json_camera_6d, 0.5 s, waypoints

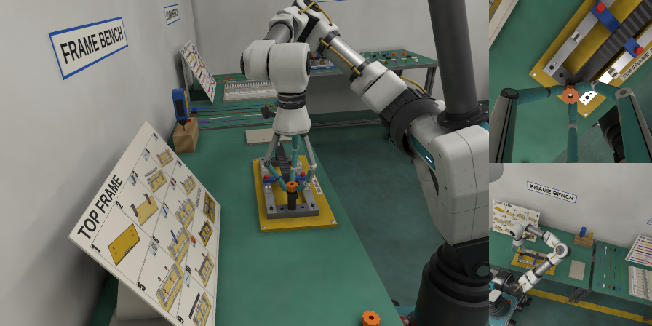R 116 56 804, 7 88 46, 97 -17 16, 21, tips 0 -17 198, 16 5 199, -11 11 199. Base. Camera 510, -7 -89 -46
{"arm": {"position": [0.116, 0.056, 0.804], "rotation": [-0.220, -0.437, 0.872, 0.973, -0.165, 0.162], "gripper": 0.021, "thumb": [0.000, -0.017, 0.198], "index": [0.016, 0.005, 0.199], "middle": [-0.011, 0.011, 0.199]}, "base": [0.000, 0.000, 0.000]}

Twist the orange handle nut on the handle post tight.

{"arm": {"position": [0.115, 0.054, 0.804], "rotation": [-0.159, -0.446, 0.881, 0.985, -0.134, 0.110], "gripper": 0.025, "thumb": [0.000, 0.009, 0.188], "index": [-0.024, -0.005, 0.181], "middle": [0.013, -0.020, 0.182]}, "base": [0.000, 0.000, 0.000]}
